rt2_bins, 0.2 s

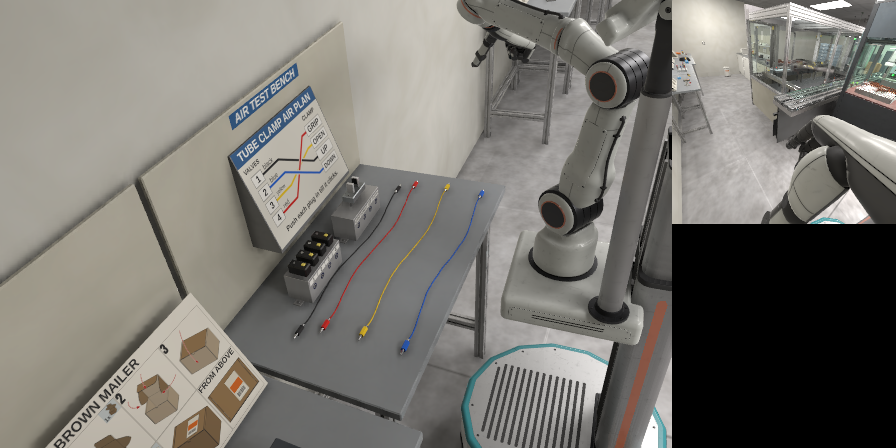R 300 -385 467, 26 -41 -87, -84 -55 1, 97, tips 21 -16 175, 22 143 178, 9 62 106, -14 57 94, -30 55 85. Base. Camera 26 1228 1122, 39 -70 -60, -91 -40 -13

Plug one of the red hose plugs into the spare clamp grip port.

0 133 133 122 128 128 129 90 128 135 129 128 120 129 128 128 128 128 128 128 128 128 128 128 128 128
